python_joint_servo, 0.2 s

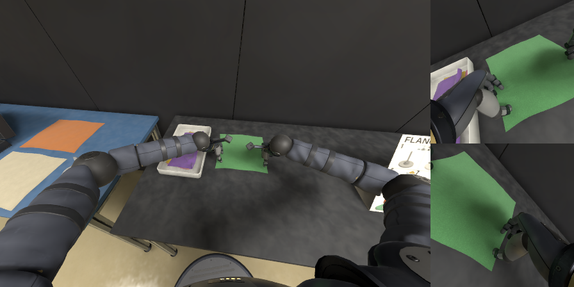R joints 48 59 -65 110 34 -75 66, 526 -310 17, -8 -7 -99, 96 -26 -6, 26, tips 15 17 124, 15 73 125, 6 43 74, -10 40 66, -21 39 60. L joints 72 10 -94 77 51 -48 70, 581 -106 16, -14 -29 -95, -96 26 7, 26, tips 15 -17 124, 15 -73 125, 6 -44 74, -10 -41 66, -21 -39 60. Torso joints 689. Base. Head -8 46. Camera 129 -11 581, 69 -10 -72, -14 -99 0
right.servo_j([0.834, 1.027, -1.132, 1.913, 0.594, -1.305, 1.149])
right.gripper.move(0.026)
right.move_thumb(0.015, 0.017, 0.124)
right.move_index(0.015, 0.073, 0.125)
right.move_middle(0.006, 0.043, 0.074)
right.move_ring(-0.010, 0.040, 0.066)
right.move_little(-0.021, 0.039, 0.060)
left.servo_j([1.258, 0.183, -1.640, 1.335, 0.896, -0.833, 1.230])
left.gripper.move(0.026)
left.move_thumb(0.015, -0.017, 0.124)
left.move_index(0.015, -0.073, 0.125)
left.move_middle(0.006, -0.044, 0.074)
left.move_ring(-0.010, -0.041, 0.066)
left.move_little(-0.021, -0.039, 0.060)
torso.move(0.689)
base.move(0.000, 0.000, 0.000)
head.move(-0.141, 0.802)

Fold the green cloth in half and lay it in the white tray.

right.servo_j([0.842, 1.016, -1.130, 1.890, 0.601, -1.300, 1.136])
right.gripper.move(0.028)
right.move_index(0.015, 0.078, 0.125)
right.move_little(-0.021, 0.039, 0.059)
left.servo_j([1.256, 0.169, -1.639, 1.304, 0.910, -0.825, 1.209])
left.gripper.move(0.028)
left.move_thumb(0.015, -0.018, 0.124)
left.move_index(0.015, -0.078, 0.125)
left.move_middle(0.006, -0.043, 0.075)
left.move_little(-0.021, -0.039, 0.059)
